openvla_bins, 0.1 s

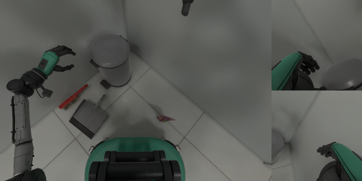R 107 -230 263, 0 32 95, -1 -95 32, 96, tips 15 -12 123, 21 106 124, 4 106 125, -13 107 122, -28 104 102. L -308 -147 547, 38 -29 88, -29 87 41, 45, tips 15 -17 124, 21 -77 125, 4 -77 125, -12 -77 122, -27 -80 109. Camera 961, 1 -31 -95

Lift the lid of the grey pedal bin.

128 128 128 128 128 128 255 128 128 128 128 128 128 128 128 128 128 128 128 128 128 128 129 129 132 130 128 128 122 128 128 128 128 128 128 128 128 128 128 128 128 128 128 128
